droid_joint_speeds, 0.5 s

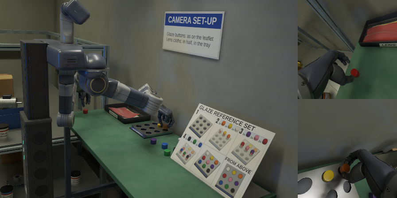R joints 0 68 -82 62 27 -94 106, 600 -28 52, 9 0 -100, 71 -70 7, 26, tips 15 26 124, 24 67 125, 6 67 125, -10 42 58, -21 41 52. L joints 80 4 -15 122 16 -88 -13, 287 491 69, 9 0 -100, -70 -71 -6, 43, tips 15 -18 125, 24 -76 126, 6 -76 126, -10 -40 66, -22 -39 60. Torso joints 606. Base. Camera -327 -1313 627, 51 82 -26, 86 -51 6

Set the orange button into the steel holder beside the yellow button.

[-0.01, -0.01, 0.00, -0.01, 0.00, 0.01, 0.00, 0.88, 0.000, 0.000, 0.000, 0.000, 0.000, 0.000, 0.000, 0.000, 0.000, 0.000, 0.000, 0.000, 0.000, 0.000, 0.000, 0.00, 0.00, 0.00, 0.00, 0.00, 0.00, 0.00, 0.55, 0.000, 0.000, 0.000, 0.000, 0.000, 0.000, 0.000, 0.000, 0.000, 0.000, 0.000, 0.000, 0.000, 0.000, 0.000, 0.000, 0.000, 0.000, 0.000]
